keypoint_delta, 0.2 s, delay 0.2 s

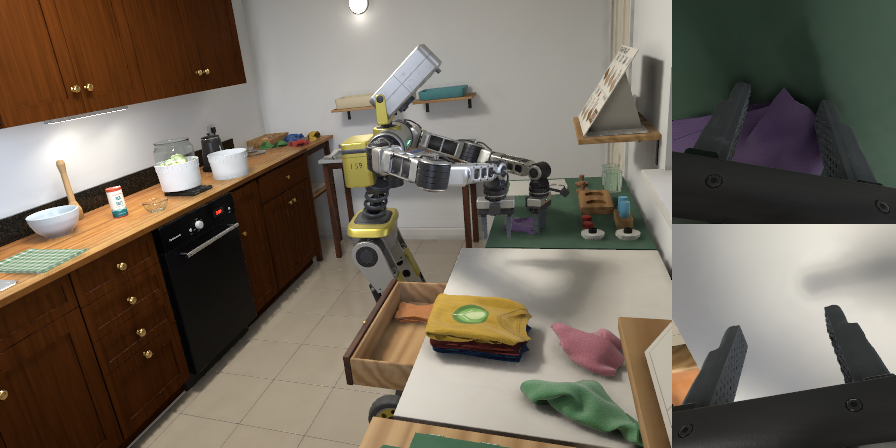R 438 604 1531, 1 100 0, 94 -1 -35, 60. L 653 685 1748, -2 100 -3, -65 -4 -76, 50. Base. Camera 1501, -4 31 95, 99 14 0

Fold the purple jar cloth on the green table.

R500500500 L499501498504500505495500494 B500500500
